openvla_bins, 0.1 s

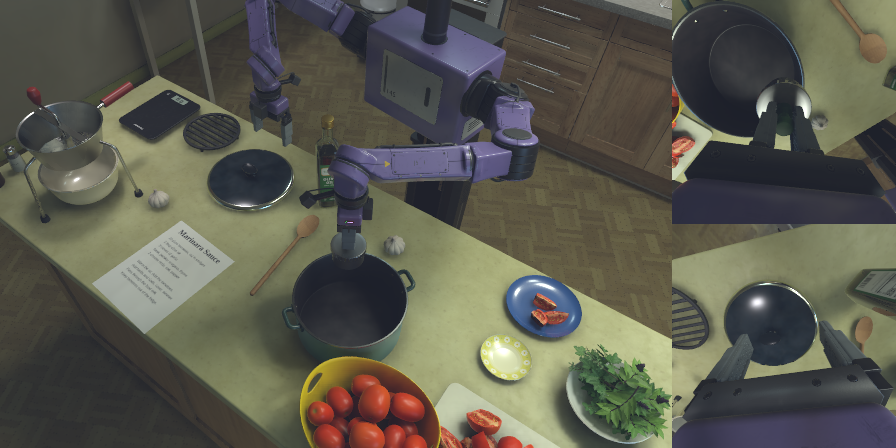R -174 -249 1490, -1 66 75, 80 46 -40, 94. L 28 31 1184, -1 66 75, 6 -75 66, 23. Base. Camera 1116, 1 -66 -75

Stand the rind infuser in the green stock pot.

128 128 128 128 128 128 255 128 128 128 128 128 128 0 130 128 128
